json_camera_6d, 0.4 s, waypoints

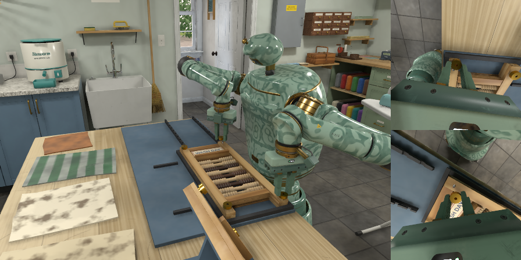R 108 30 1190, 2 93 37, 88 16 -44, 25. L 252 174 824, 1 93 37, -98 9 -18, 23. Base. Camera 1420, -1 -93 -37
{"right": {"position": [0.108, 0.030, 1.190], "rotation": [0.470, -0.330, 0.819, 0.883, 0.160, -0.442], "gripper": 0.025}, "left": {"position": [0.252, 0.174, 0.824], "rotation": [0.202, 0.356, -0.912, -0.979, 0.086, -0.183], "gripper": 0.023}, "base": [0.000, 0.000, 0.000]}

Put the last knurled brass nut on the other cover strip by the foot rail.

{"right": {"position": [0.117, 0.029, 1.208], "rotation": [0.470, -0.330, 0.819, 0.883, 0.160, -0.442], "gripper": 0.000}, "left": {"position": [0.250, 0.163, 0.833], "rotation": [0.202, 0.356, -0.912, -0.979, 0.086, -0.183], "gripper": 0.000}, "base": [0.000, 0.000, -0.001]}
